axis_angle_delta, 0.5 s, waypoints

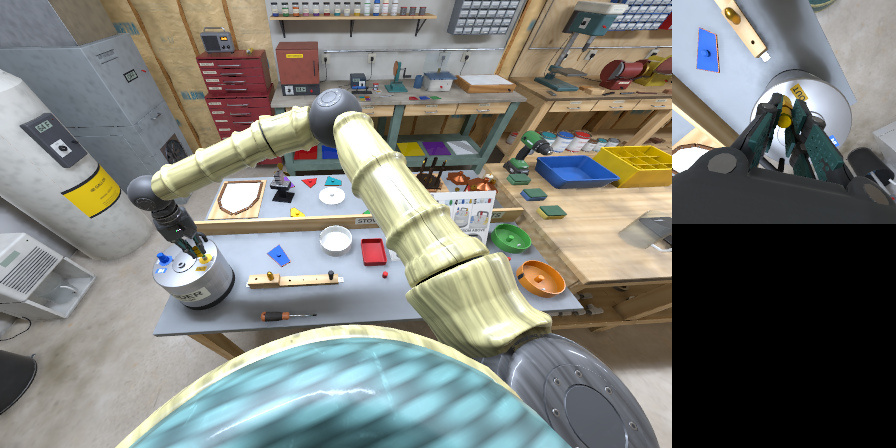R 678 254 272, 1 0 -100, -35 94 0, 15. Base. Head -20 48. Camera 124 -27 860, 63 -23 -74, -34 -94 0

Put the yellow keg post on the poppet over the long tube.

position: 1.3 0.1 -1.8; rotation: -0.53 0.39 -0.75 0.1; gripper: 0.9
head: 0.1 -0.1
